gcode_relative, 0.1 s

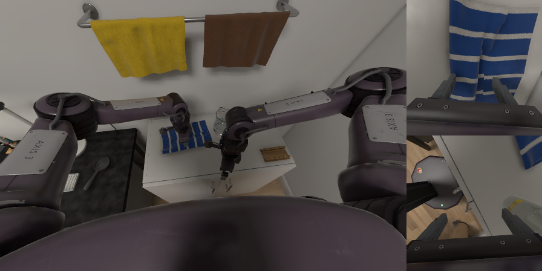R 328 -131 458, 0 1 -100, 94 -34 -1, 110. L 527 49 398, 15 2 -99, 98 12 15, 73. Base. Camera 126 -9 1040, 53 -6 -84, -11 -99 0

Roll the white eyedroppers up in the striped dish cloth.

T2 G91 G1 X1.4 Y0.1 Z-2.4 A0.1 B-0.7 C0.0 S72.5
